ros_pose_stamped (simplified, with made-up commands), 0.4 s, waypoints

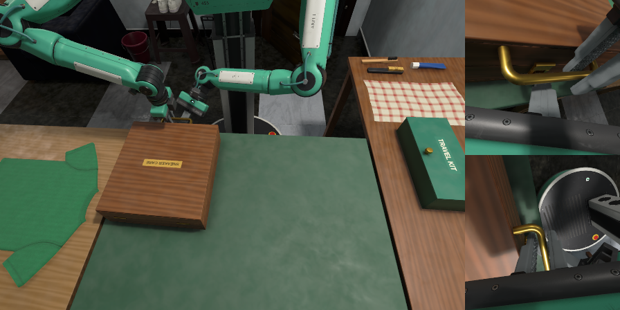R 265 -260 78, -13 2 -99, -98 14 14, 16. L 271 -228 43, 60 -56 -57, -48 -83 30, 0. Base. Camera 908 -3 767, -56 -3 -83, 3 100 -6
right_pose: {position: {x: 0.2652, y: -0.2597, z: 0.0782}, orientation: {x: 0.655, y: -0.753, z: -0.053, w: 0.043}}
right_gripper: {position: 0.0157}
left_pose: {position: {x: 0.2709, y: -0.2285, z: 0.0425}, orientation: {x: 0.872, y: -0.163, z: 0.391, w: 0.247}}
left_gripper: {position: 0.0000}
base: {forward: 0.0000, left: 0.0000, turn_left: 0.000}

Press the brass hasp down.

right_pose: {position: {x: 0.2675, y: -0.2608, z: 0.1028}, orientation: {x: 0.656, y: -0.752, z: -0.053, w: 0.042}}
left_pose: {position: {x: 0.2538, y: -0.1694, z: 0.0630}, orientation: {x: 0.873, y: -0.162, z: 0.389, w: 0.246}}
left_gripper: {position: 0.0400}
base: {forward: 0.0001, left: 0.0003, turn_left: 0.000}
